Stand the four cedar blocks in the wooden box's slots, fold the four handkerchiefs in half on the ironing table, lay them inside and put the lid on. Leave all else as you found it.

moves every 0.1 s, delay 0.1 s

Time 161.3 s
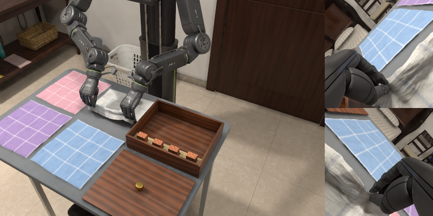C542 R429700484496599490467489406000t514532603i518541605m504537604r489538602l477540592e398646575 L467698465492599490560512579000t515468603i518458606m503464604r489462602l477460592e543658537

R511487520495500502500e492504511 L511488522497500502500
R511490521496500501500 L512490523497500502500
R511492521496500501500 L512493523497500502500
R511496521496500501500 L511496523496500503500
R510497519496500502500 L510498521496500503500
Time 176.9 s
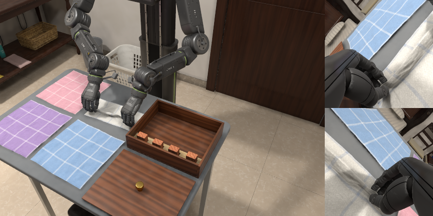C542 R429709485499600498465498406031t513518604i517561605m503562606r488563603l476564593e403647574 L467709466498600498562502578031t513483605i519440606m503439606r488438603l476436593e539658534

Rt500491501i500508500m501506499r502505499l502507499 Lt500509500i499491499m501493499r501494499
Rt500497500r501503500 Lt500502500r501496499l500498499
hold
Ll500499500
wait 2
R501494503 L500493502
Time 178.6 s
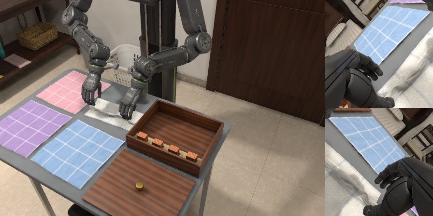C542 R431698488499600498465498406041t513512604i518566606m504566605r490566602l477568592e399647575 L468698467499600499563502578041t513487605i518434605m504434606r490434602l477432592e542656532

R495499505 L495499505r500499500
R490499510 L489498510
R481499517 L481498516
R475498522500501499500e476499519 L474498522
R468498527e470497525 L468498527
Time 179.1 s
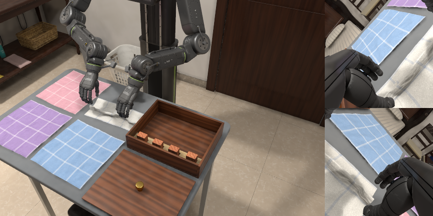C542 R426698492499600498465498406041t513512604i518566606m504566605r490566602l477568592e394647580 L462698471499600499563502578041t513487605i518434605m504434606r490433602l477432592e538658534

R463498531 L463498531
R460498534 L460498532
R459498535 L459498533500501500500
R459498534501501500500 L459498534
R460499534e471488535 L459498534500501501500
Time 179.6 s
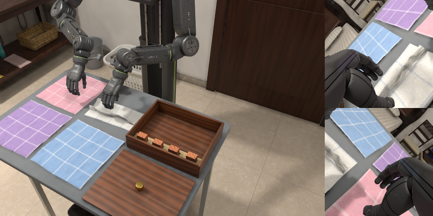C542 R406697508500600498464498407041t513512604i518566606m504566605r490566602l477568592e380645596 L443697487499600499563501577041t513487605i518434605m504434606r490433602l477432592e526662539

R460498534e472485535 L460498533e472503505
R460499534e474483536 L460498533e477498494
R460500534500501501500e478483536 L461500534e478495491
R462504535e481483536 L463503534e475497499
R466507534 L466507534500501500500
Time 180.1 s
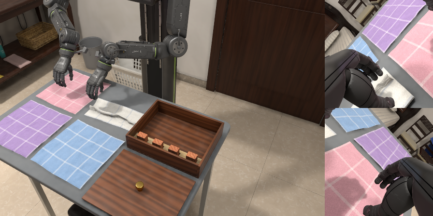C542 R390698522499600498463498407041t513512604i518566606m504566605r490566602l477568592e368638613 L426698500499600498563502577041t513487605i518434605m504434606r490433602l477432592e515662540

R470510533 L470510532
R476512527 L477513527
R482515521 L483515521500500501500
R489518513 L490518513
R495520507 L496519506
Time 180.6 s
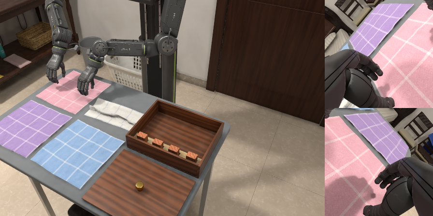C542 R379704534499600498463498407041t513512604i518566606m504566605r490566602l477568592e366634623 L416704512499600498564502577041t513487605i518434605m504434606r490433602l477432592e506663546

R499518503 L500518502
R502514501 L501514501
R502508500500500500500 L501508501
L501503501
hold
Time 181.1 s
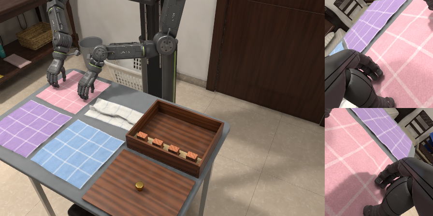C542 R378710534500600498463498407041t513512604i518566606m504566605r490566602l477568592e367636623 L415710512499600498564502577041t513487605i518434605m504434606r490433602l477432592e505663547

hold
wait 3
R502499500 L502499499
hold
hold
hold
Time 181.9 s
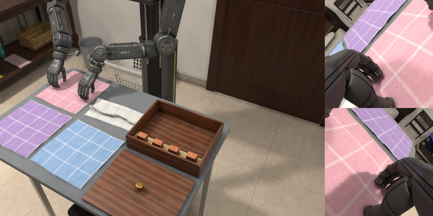C542 R379710534500600498463498407041t513512604i518566606m504566605r490566602l477568592e367636623 L415710512499600498564502577041t513487605i518434605m504434606r490433602l477432592e506663547

hold
R501500500 L502501500
R501501500 L501502500
L501504500
R502501501 L501503501
R501501501 L502504501
R501502500
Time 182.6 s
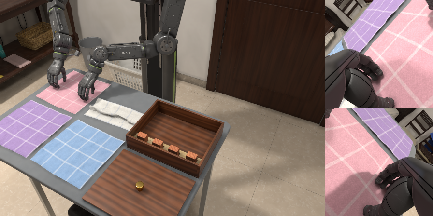C542 R379710534500600498463498407041t513513604i518566606m504566605r490566602l477568592e368637623 L415710512499600498564502577041t512487605i518434605m504434606r490433602l477432592e505663547

R501502500 L501503500
Lt501501500
hold
Lt501501500
hold
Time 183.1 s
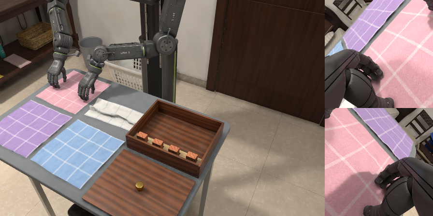C542 R379711534500600499463499407041t512512604i518566606m504566605r490566602l477568592e368637623 L415710512499600499564502577041t512488604i518434605m504434605r490433602l477432592e505663547

hold
Rt500506500i500494500m500495500r500495500l500497499 Lt501495500i500505500m500505499r500505500l500504500
Lm500505500
R500502500i500494500m500495500r500495500l500497500 Lm500505500r500505500l500504500
Ri500494500m500494500r500494500l500494500 Lt501495500i500504500m500504500r500505500l500504500
Ri500494500m500495500r500494500 Li500504500m500505500r500505500l500504500
Rt500501500i500494500m500494500r500494500l500495500 L501503499i500504500m500505500r500505500l500505500
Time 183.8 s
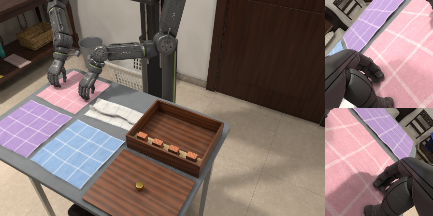C542 R379710534500600499463499407031t512513605i518556606m504557606r490558602l477561592e368637623 L415710512499600499564502577032t512486604i517441605m504442605r490441602l477439592e505663547

Ri500494500m500494500r500494500l500495500 Lt501495500i500504500m500505500r500505500l500505500
Rt500501500i500494500m500494500r500494500l500495500 Lt501494500i500504500m500505500r500505500l500505500
Ri500493500m500494500r500494500l500495500 Li500504500m500505500r500505500l500505500
Ri500493500m500494500r500494500l500495500 Lt501497500i500504500m500505500r500505500l500506500
R501503501i500492499m500494499r500494500l500495500 Lt501498500i500504500m500505500r500505500l500506500
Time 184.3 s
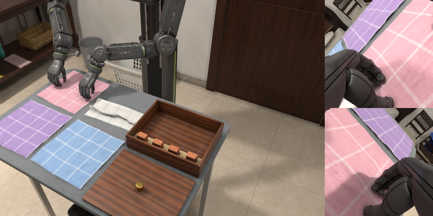C542 R379710534500600498463498407022t512513605i518548607m504548606r489547603l477552592e368637623 L415710512499600499564502577025t512486605i517448605m504450605r490450602l476448592e505663547

Ri500491498m500494499r500494499l500495500 Li500504500m500505500r500505500l500506500
Ri500496499m500494500r500494499l500495500 Li500504500m500505500r500505500l500506500
Rr500494500l500495500 Li500504500m500505500r500505500l501506500
Ri500502500m500495500l500495500 Li500504500m500505500r500505500l501506500
Rt501511499i500495499m500498499r500497500l500493500 Li500505500m500505500r500505500l501506500
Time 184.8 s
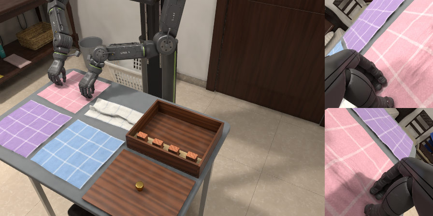C542 R379710534500600498463498407016t512514604i518543606m504541606r489540603l476545592e368637623 L415710512499600499564502577020t512487605i517453605m504457606r490457602l477456592e505663547

Rt502526494i499487495m500495497 Li500505500m500505500r500505500
R500502501t504539485i498480490m500492494 Li500505500m500504500
Rt505536483i497483490m501491495 Li500505499
R500501500t505531484i496484490m500491496 Lt501486499m500502499
Ri497482489 Lt502471493i499510496m500506497
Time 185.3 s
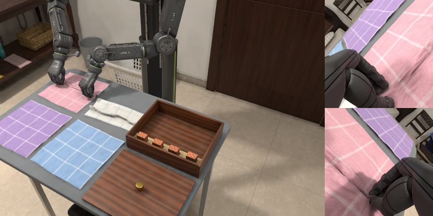C542 R379711534500600498463498407000t512530602i517537604m504537603r489538602l476540592e368637623 L415710512499600499564502577013t512486605i518461605m504462605r490461602l477460592e505663547

R500502501 Lt504458484i498517491m501509494
R500503500t505530484m501491495 L501502500t505462482i497517490m501509495
Lm502507496
L501502500t504465482i497518489m501507495
R500502500 L501503500
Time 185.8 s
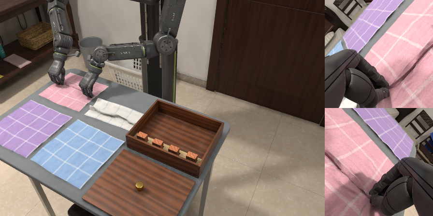C542 R379711534500600498463498407000t512530602i518538604m504537604r489538602l476540592e368637623 L415711512498600498564502577000t513472603i518461604m504465604r490462602l477460592e505663547

Lt505466482
hold
L501503499
R500503500
L501504499
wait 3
R500499500 L501500499
R499495499 L501496498
R499489498 L500490497
R499483498499500501500 L500484497499500500500
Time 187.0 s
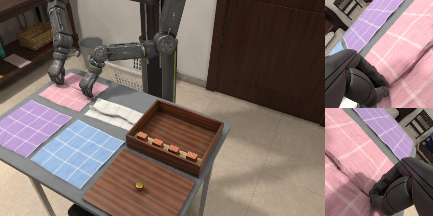C542 R378710534500600498463498407000t512531602i518538604m503537604r489538602l476540592e367636623 L415710512499600499564502577000t513470603i518460605m504464604r490462602l477460592e505663547

R499478497498499501500 L500479496498500501500
R497476494497499501500t505529484 L498476494
R494476490497499501500 L496476490497499502500
R492477487496500501500 L494477487497499502500
R492477485496500502500 L494478486497499503500
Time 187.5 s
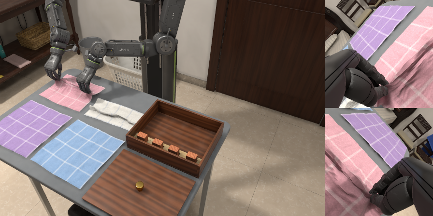C542 R377701531498600495464495407000t512531602i518538604m503537605r489538602l476540592e365633623 L414701509497600496563505577000t512469603i518460605m504463604r490462602l477460592e504662545

R492477485496499502500 L494477486497499503500
R493478486496499502500 L494477486497500503500
R492478485496499502500 L494478485496500503500
R492479484496499502500 L493480484496500502500
R491480483 L492481483497499502500
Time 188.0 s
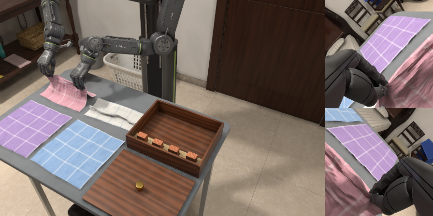C542 R372691523496599489465488407000t512532602i518538604m503537605r489538602l476540592e363630620 L410691502493599491562512577000t512468603i518460605m504463604r490462602l477460592e501660541

R490482482497500501500 L492482482497499502500
R490483481496500501500 L491483482497500503500t505470483m501510494
R490485481496500501500 L491485481497500503500
R490486482497500502500e498495487 L492486482497500502500
R491488484497500502500 L493488484498500502500
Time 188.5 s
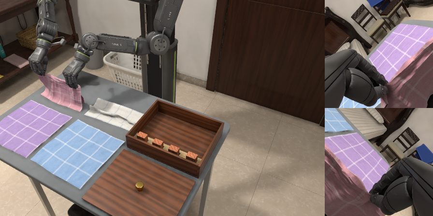C542 R368683515494599484466483408000t512532602i518538604m503537605r489538602l476540592e362629616 L405683493489598486561517577000t512468603i518460605m504462605r490462602l477460592e496657536

R493489487 L494490486498500502500
R495492490498500501500 L496493490
R496494493 L497494493
L499496496
hold
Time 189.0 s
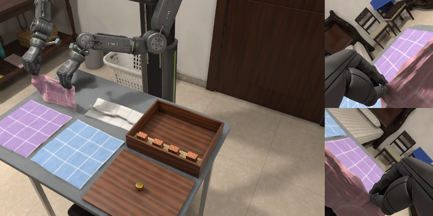C542 R364679509493598481466480408000t512532602i518538604m503537605r489538602l476540592e362628612 L402680488488598484561520577000t512468603i518460605m504462605r490462602l477460592e493655534

R501499500
hold
hold
hold
hold
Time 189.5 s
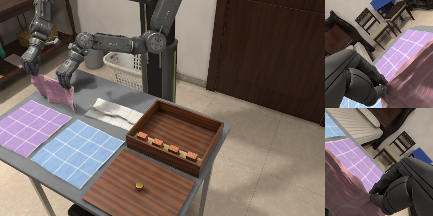C542 R364679509493598481466480408000t512532602i518538604m503537605r489538602l476540592e362628612 L402679488488598484561520577000t513468603i518460605m504462605r490462602l477460592e493654534

hold
hold
hold
hold
hold
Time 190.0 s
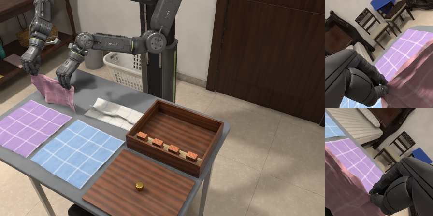C542 R364679509493598481466480408000t512532602i518538604m503537605r489538602l476540592e362628612 L402680488488598484561520577000t513468603i518460605m504462605r490462602l477460592e493655534

hold
hold
hold
hold
hold
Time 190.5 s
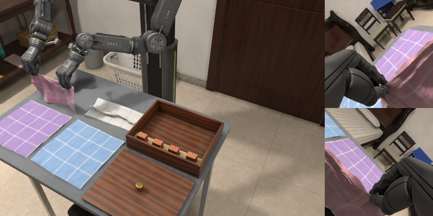C542 R364679509493598481466480408000t512532602i518538604m503537605r489538602l476540592e362628612 L402680488488598484561520577000t513468603i518460605m504462605r490462602l477460592e493655534

hold
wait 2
R503501503499500500500 L503501503499500500500e503500497
R505502505 L504502506499500501500e505502499
R507505509498500501500 L506504510498500501500e507505503
R509507512 L508506513e509507508
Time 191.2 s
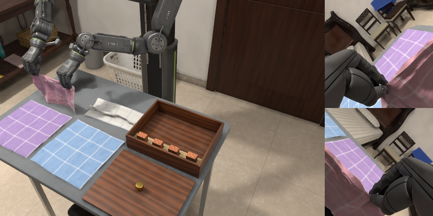C542 R365680510493598480466479409000t512532602i518538604m503537605r489538602l476540592e362629614 L402680489487598483561521577000t513468603i518460605m504462605r490462602l477460592e495655534

R511510515497500501500 L509510516498501502500
R512512516497500501500 L510512517497501503500
R512515517496500502500 L511515518496500503500
R511517518496500502500 L511517518496500503500
R511518519495500502500 L511518518496500503500
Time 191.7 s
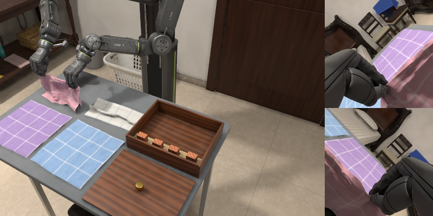C542 R370686517490596475466473410000t512532602i518538604m503537605r489538602l476540592e365632621 L406686497484596478560527575000t513468603i518460605m504462605r490462602l477460592e502660540

R511517518495500502500 L511518519496500503500
R511517518495500502500 L511518519496500504500
R511517518495500502500 L512517518496500504500
R512518519495500502500 L512517518496500504500
R512517519495500502500 L512517518496500503500
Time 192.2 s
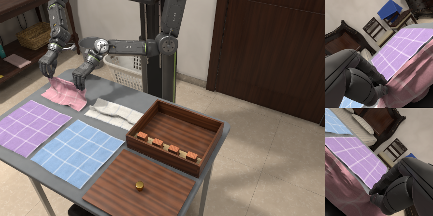C542 R374694525488594467467465412000t512532602i518538604m503537605r489538602l476540592e369638629 L411694504478594472558535573000t513468603i518460605m504463605r490462602l477460592e509664548

R512517519495500502500 L512517519495500503500
R511516519494500502500t505529484e513510518 L512517519495500504500
R511517519494500502500 L512517519495500504500
R511517520494500502500 L512517519495500504500
R511515519494500502500 L512515518495500504500e513503513
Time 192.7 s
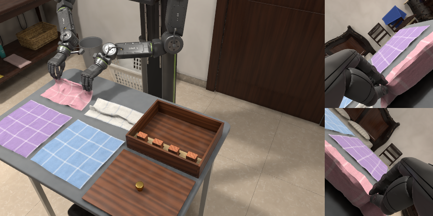C542 R379702533485590459468457416000t512532602i518538604m503537605r489538602l476540592e376643638 L416702513473590466556544570000t513468603i518460605m504463605r490462602l477460592e515667557

R511513518495500502500 L511513517496500504500i496521488
R510510516496500502500 L510510515497500503500
R508507513497500502500 L508507514497500502500
R506505510497500501500 L507505511
R505503508 L506503508499500501500
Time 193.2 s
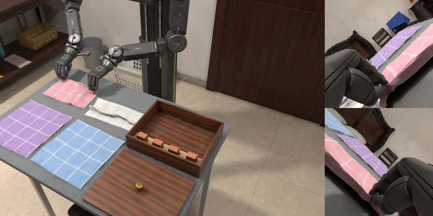C542 R383707540483587453470450419000t512532602i518538604m503537605r489538602l476540592e382646645 L419707520469587461554550568000t513468603i518460605m504463605r490462602l477460592e520668561

L504502504
R502500502
hold
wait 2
R502499501500500501500t505526487i498485492m501494496r500503501l500502501 L501499501t504473486i497517491m501507496r499498500l499498500
R502499502t502509496i500502500m500508500r499510501l498511502 L501499502t502490496i499501499m500492500r499490501l497487502
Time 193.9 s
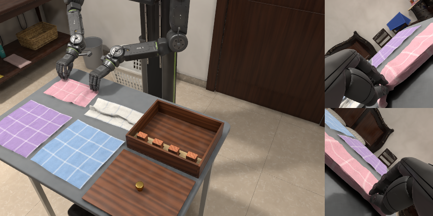C542 R383707541483587453470450419000t512532603i518538604m503537605r489539602l476541592e383646646 L420707520469587461554550568000t513468603i518460605m503463605r489461602l477460592e520668562

R502498502t501488501i500521502m500519501r499522501l499520501 L502499502t500512501i500481501m500479501r498477501l498477501
R502498502t501480502i500524502m500525502r500524500l501525499 L502498502t500520502i500478501m500476501r500475500l500478500
R502497501t501478503i499520500m501518500l502517498 L502497501t500523502i499480500m501483500
R502497501501500500500t500488501i500513499m501512499r501508499 L502496501501500499500t500512501i499488499m500489499r502492499l502494499
R502495501502500499500t500496500i500506499m500506499r501504499l501503499 L502495501502500499500r501497499l501495499
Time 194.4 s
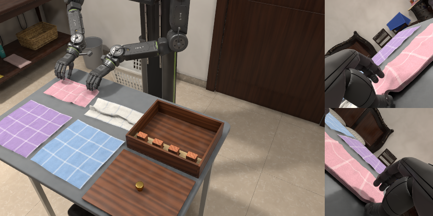C542 R383707542482587454470451419040t513512605i517565605m504564605r489565603l477567592e383646646 L420706521470587461554549568040t513488604i517435605m503436605r489434603l476434593e521668562

R502494501503500499500 L501494501502500498500m500497500l501497499
R501492501504500499500 L501493501503500498500
R501490500505500499500 L501490500504500497500
R500487499506500498500 L500487499505500496500
R500484497507500497500 L500484498506500496500
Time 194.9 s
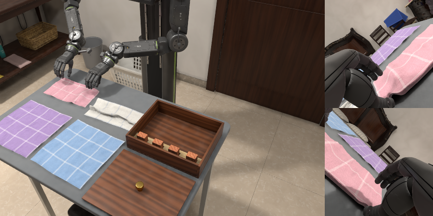C542 R383703542485590460468457415042t513512604i518566605m503567605r490567602l477568592e378642645 L420702521474591467556542571042t513488605i517434605m503434605r490433602l477432592e520668562

R499481495508500497500 L498482495507500495500
R497480493509500496500 L497480493508500494500
R496480490510500496500 L495479490508500493500
R495481489510500496500 L494481489508500493500
R496485490509500497500 L495485490507500494500
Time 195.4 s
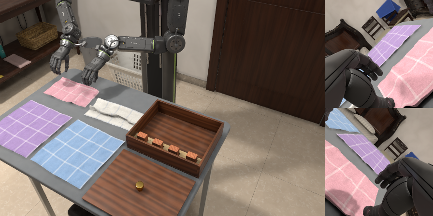C542 R382695538490596472466470411042t513512604i518566605m503567605r490567602l477568592e370636639 L418695518482596477559529575042t513488605i517434605m503434605r490433602l477432592e515667557

R497489492507500498500 L496489492506501496500
hold
hold
hold
hold
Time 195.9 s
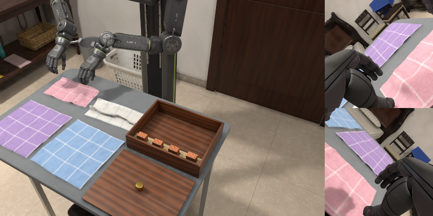C542 R381693537491597478466477409042t513512604i518566605m503567605r490567602l477568592e368634636 L417692516486597482561523576042t513488605i517434605m503434605r490433602l477432592e512666554

hold
R506499497501499500500 L506500497
R512499493 L513500493501499499500
R521500488502499499500 L521500488
R528500484502500499500e508516479 L528500484502499499500e522499489
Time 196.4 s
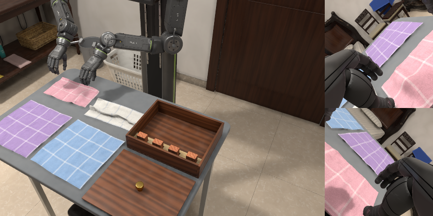C542 R384693535492598480466478408042t513512604i518566605m503567605r490567602l477568592e369636633 L421693514487598483561522577042t513488605i517434605m503434605r490433602l477432592e515666554

R535500479503500499500e511520472 L535501481502499499500e529498486
R540500476503499499500e515523468 L541501477502499498500
R543501474503499499500e519524465 L544501475503499498500
R544501474503499499500 L545501474503499498500
R544501474503499499500 L545501475503499497500
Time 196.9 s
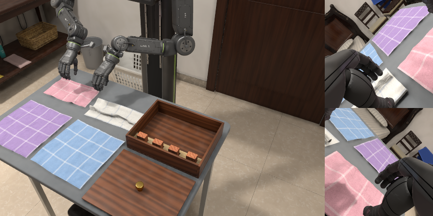C542 R401694524494599484467483407042t513512604i518566605m503567605r490567602l477568592e376646619 L438693503489598486560517578042t513488605i517434605m503434605r490433602l477432592e530665547

R544501474503499498500 L545502475503499497500
R544501473503499498500 L544501475503499497500
R544501473504499498500 L544502474503499498500
R543504473504499499500e529510461 L543504474502499498500
R541507474503499499500e529507462 L543508475503499498500
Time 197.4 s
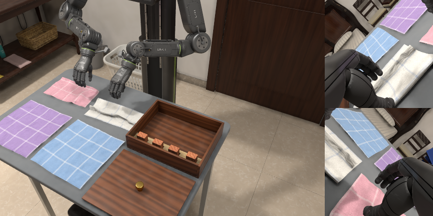C542 R423695510497600491468490406042t513512604i518566605m503567605r490567602l477568592e389654602 L460695490493599491559511580042t513488605i517434605m503434605r490433602l477432592e546659542

R538511475503499499500 L539511476503499497500
R534513477503499498500 L535514478503499497500
R527516482503499499500 L528516482
R520518487 L521518487501499499500
R511520493 L512520493
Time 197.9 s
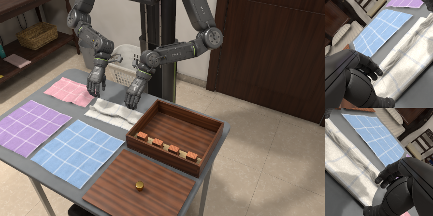C542 R435701501498600495469495405042t513512604i518566605m503567605r490567602l477568592e401656590 L473701482496600495559506581042t513488605i517434605m503434605r490433602l477432592e555653539

R505520498 L505520498
R501518501 L501518501
R500514502500500499500 L499514502
L500508501
R499503501 L500503501
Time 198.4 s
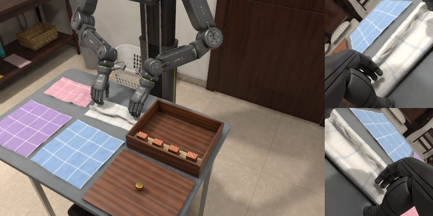C542 R437709501499600495469495405042t513512604i518566605m503567605r490567602l477568592e404657589 L475709481496600495559506581042t513488605i517434605m503434605r490433602l477432592e554655540

hold
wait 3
R500499501
R499499501 L498499502
R499499502
hold
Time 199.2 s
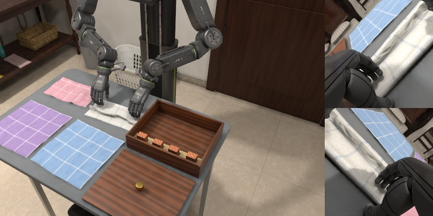C542 R436709500499600495469495405042t513512604i518566605m503567605r490567602l477568592e404657589 L474709481496600495559506581042t513488605i517434605m503434605r490433602l477432592e554655540

hold
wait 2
R500501501 L500501501
R500502501 L499502501
R500503501 L499503501
R499502501 L499503501
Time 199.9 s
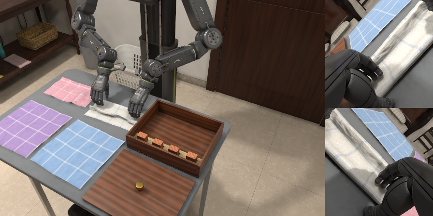C542 R436710501499600495469495405042t513512604i518566605m503567605r490567602l477568591e404657590 L474710481496600495559506581042t513488605i517434605m503434605r490433602l477432592e553655540

R499502501 L500504501
R500502501 L500504501
R500503501
hold
Rt501500500
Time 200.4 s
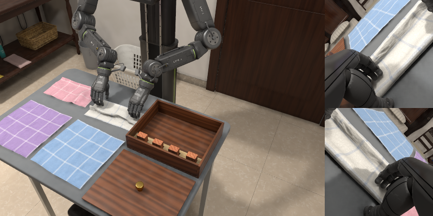C542 R436710501499600495469495405042t512512604i518566605m503567605r490567602l477568591e405657589 L474710481496600495559506581042t512488604i517434605m503434605r490433602l477432592e553655540

Lt501500500
hold
L501503501
Rt501500501 Lt501499501
L501503500500500500500
R499503500501500500500t501501501 L500503500501500499500
R499503500502500500500 L500503500502500498500
L500503500502500498500
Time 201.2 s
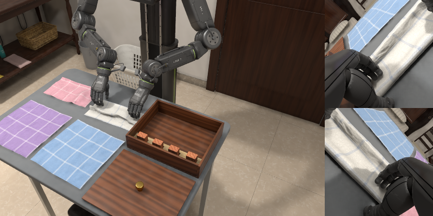C542 R436710501499600497469497405042t512512605i518566605m503567605r490567602l477568592e405657589 L474710481498600497559504581041t512487605i517434605m503434605r490433602l477432592e552655539

Lt501500500
L500503501
hold
L500503501
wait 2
Rt501505499i500495500m500495500r500495500l500494500 Lt500495500i500505500m500505500r500505500l500505500
hold
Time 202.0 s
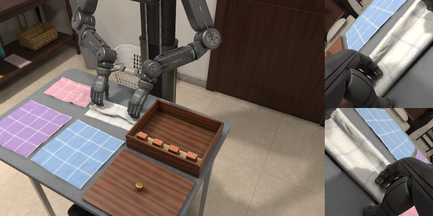C542 R436710501500600498469498405041t512512605i518565605m503566605r490566602l477567592e405657588 L474710481499600498559502581040t512488605i517435605m503435605r490434602l477433592e552655538

Ri500495500m500495500r500495500l500494500 Li500505500m500505500r500505500l500505500
Rt500505500i500496500m500496500r500495500l500495500 Li500504500m500505500r500505500l500505500
Rt500505500i500496500m500496500r500495500l500495500 Lt500495500i500504500m500505500r500505500l500505500
Ri500496500m500496500r500495500l500495500 Li500504500m500505500r500505500l500505500
Rt500505500i500496500m500496500r500495500l500495500 Lt500494500i500504500m500505500r500505500l500505500
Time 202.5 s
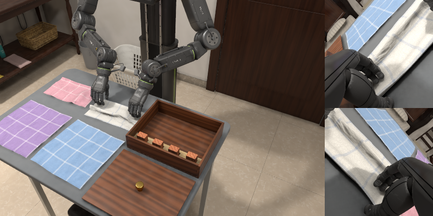C542 R436710501499600498469498405030t512515604i518557605m503558605r490557602l477557592e405657589 L474710481499600498559502581031t512487605i517443605m503444605r490443602l477442592e552655538

Rt500505500i500496500m500496500r500495500l500495500 Li500504500m500505500r500505500l500505500
Rt500506500i500496500m500496500r500495500l500495500 Lt501493500i500504500m500505500r500505500l500505500
Rt500506500i500496500m500496500r500495500l500495500 Lt501492499i500505500m500505500r500505500l500506500
Rt500506500i500496500m500496500r500495500l500495500 Lt501491499i500505500m500505500r500505500l500506500
Rt500507500i500495500m500495500r500495500l500495500 Lt500491499i500505500m500505500r500505500l500506500
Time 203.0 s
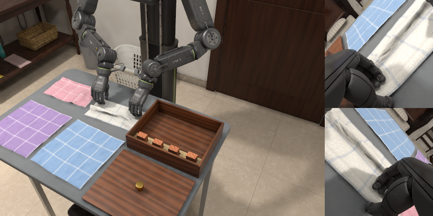C542 R436710501499600498469498405021t512518605i517552605m503552605r490550602l477550592e405657589 L474710481499600498559502581022t512484605i517448605m503451605r490450602l476450592e552655538

Rt500507500i500495500m500495500r500495500l500495500 Lt500492500i500505500m500505500r500505500l501506500
Rt500508499i500495500m500495500r500495500l500495500 Lt500494500i500506500m500505500r500505500l501506500
Rt500509499i500495500m500495500r500495500l500495500 Lt500494500i500506500m500505500r500505500l500506500
Rt500508499i500495500m500495500r500495500l501495500 Lt500493500i500507500m500506500r500505500
Rt500507499i500494499m500495500r500495500 Lt500494500i500502499m500506500r500505500
